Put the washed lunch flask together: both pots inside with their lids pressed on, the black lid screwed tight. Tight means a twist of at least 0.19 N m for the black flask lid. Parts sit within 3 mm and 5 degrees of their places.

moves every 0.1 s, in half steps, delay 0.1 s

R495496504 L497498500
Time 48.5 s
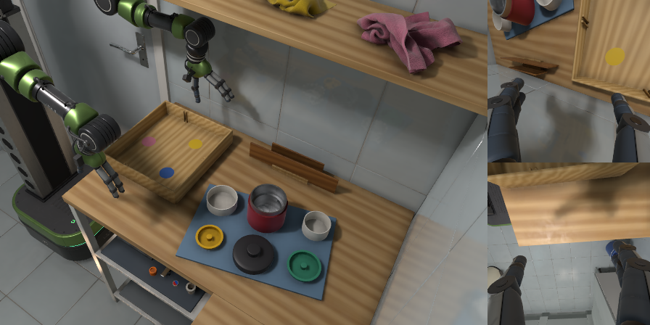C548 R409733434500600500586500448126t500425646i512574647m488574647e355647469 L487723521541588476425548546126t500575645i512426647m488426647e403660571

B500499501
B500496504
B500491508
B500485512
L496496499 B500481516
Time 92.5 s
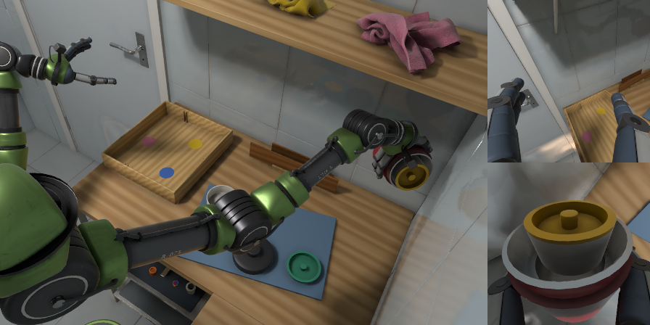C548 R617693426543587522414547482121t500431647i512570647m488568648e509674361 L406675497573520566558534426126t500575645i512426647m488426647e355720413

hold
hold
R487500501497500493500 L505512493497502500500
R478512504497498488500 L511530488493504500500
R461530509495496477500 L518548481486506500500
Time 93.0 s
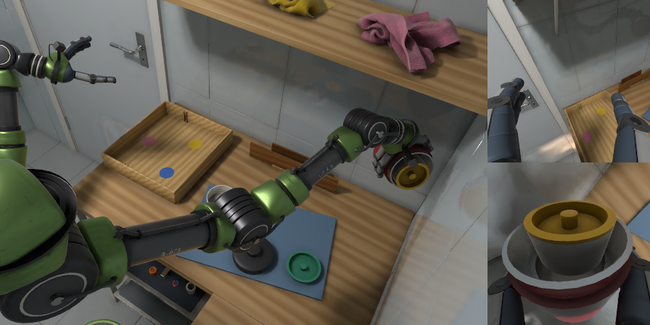C548 R617692426544587522414548482121t500431647i512570647m488568648e508674361 L407674497573520566558534426126t500575645i512426647m488426647e355719413

R447540512493494468500 L524558477483506500500
R430544512491492461500 L526564474481506499500
R417544509489490457500 L525568471480508500500
R404540507488488455500 L525566469482508502500
R394536503488484455500 L523566467482508502500
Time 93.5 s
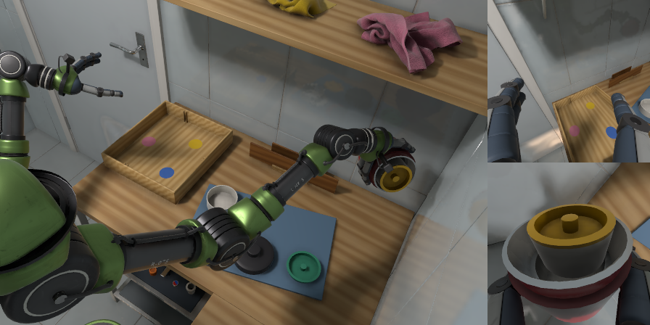C548 R607700428560577520426563476121t500431647i512570647m488568648e496690359 L412686493575527560555525420126t500575645i512426647m488426647e356721406

R392532499487482453500 L524566466482508502500
R392534496485478455500t500527505i500473506m500471505 L523566465482508502500
R397538495483476458500 L522564462482508502500
R401542498481474462500 L522564459480508503500
R406542501480472466500 L520564458480508503500
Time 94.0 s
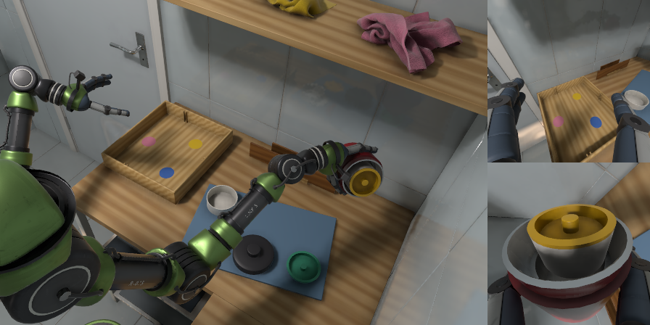C548 R588707428578558523453579462121t500431647i512570647m488568648e476709349 L417699487578534552550515415126t500575645i512426647m488426647e357722399

R408542505479470468500 L520564458480508503500
R408544505479466470500 L520564455482508502500
R405548506481462474500 L517560456483506503500
R403550502485458477500 L515554459484506501500
R401548501487456481500 L511544464486504502500
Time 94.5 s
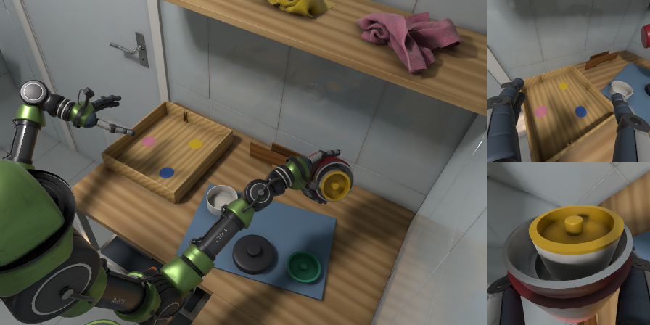C548 R570716429584543533481580444121t500431647i512570647m488568648e462718337 L421712479580542543546505411126t500575645i512426647m488426647e356723392

R404548503486456482500 L507528476492504501500
R410548509483458483500 L503514485
R423546511477462481500
R436542511474468479500
R449538510470474476500
